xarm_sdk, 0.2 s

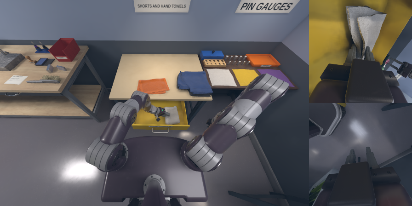R 263 -419 806, -2 0 -100, 83 -55 -2, 35. L 429 -124 704, 0 -77 -64, 0 -64 77, 29. Base. Head 0 58. Camera 12 -3 1592, 53 0 -85, 0 -100 0
right.set_servo_cartesian([263.3, -419.1, 806.4, -178.9, 0.6, 56.3])
right.set_gripper_position(314)
left.set_servo_cartesian([429.0, -123.6, 704.2, 129.7, -0.1, 0.1])
left.set_gripper_position(259)
base.move(0.0, 0.0, 0.0)
head.move(-0.1, 57.9)

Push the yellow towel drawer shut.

right.set_servo_cartesian([263.3, -418.8, 806.3, -178.8, 0.7, 56.3])
left.set_servo_cartesian([428.9, -108.3, 706.2, 129.7, 0.0, 0.0])
base.move(0.2, 0.0, 0.0)
